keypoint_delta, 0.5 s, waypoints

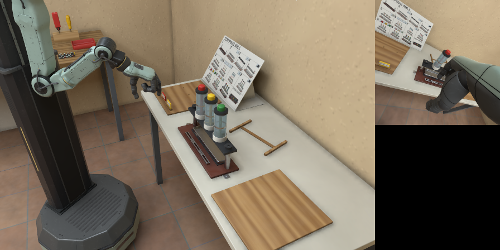R -181 646 1150, 7 100 6, 99 -7 10, 51, tips 20 6 149, 20 101 150, 8 52 90, -13 49 79. Base. Camera 898, -1 58 82, 100 2 0

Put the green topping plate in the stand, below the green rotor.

R518522578518500526503498492t500507500i500495500m501500500r500500500 B500500500
